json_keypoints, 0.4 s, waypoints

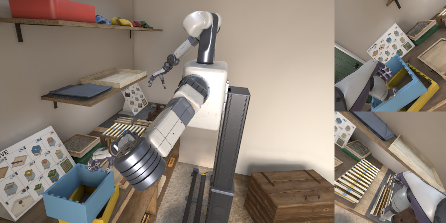R 412 -469 462, 0 0 -100, 100 0 0, 96, tips 15 -12 123, 21 106 124, 4 106 125, -13 107 122, -28 104 102. L 421 273 259, 17 2 -99, -98 7 -17, 32, tips 15 -23 124, 21 -71 125, 4 -71 125, -13 -71 122, -28 -73 109. Base. Camera -25 930 835, 23 -90 -36, -96 -26 5
{"right": {"points": [411.7, -469.0, 582.3, 353.9, -469.0, 462.2, 469.9, -468.9, 462.4], "thumb": [14.9, -12.0, 123.1], "index": [21.1, 105.6, 124.2], "middle": [3.9, 106.3, 125.3], "ring": [-12.5, 106.7, 121.6], "little": [-28.1, 104.4, 102.2]}, "left": {"points": [400.6, 271.4, 377.3, 395.3, 275.2, 254.6, 446.8, 271.4, 263.5], "thumb": [15.3, -23.3, 124.1], "index": [21.3, -70.8, 125.3], "middle": [3.6, -70.6, 125.1], "ring": [-12.7, -70.9, 121.8], "little": [-27.9, -72.7, 109.4]}, "base": [0.0, 0.0, 0.000]}

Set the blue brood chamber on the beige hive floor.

{"right": {"points": [412.1, -469.4, 582.1, 354.2, -469.4, 462.1, 470.2, -469.4, 462.2]}, "left": {"points": [388.2, 318.1, 353.5, 384.7, 318.4, 230.7, 435.7, 314.5, 240.3], "thumb": [15.4, -23.2, 124.1], "index": [21.3, -70.7, 124.8], "ring": [-12.7, -70.8, 121.8], "little": [-27.8, -72.5, 109.4]}, "base": [0.0, 0.1, 0.000]}
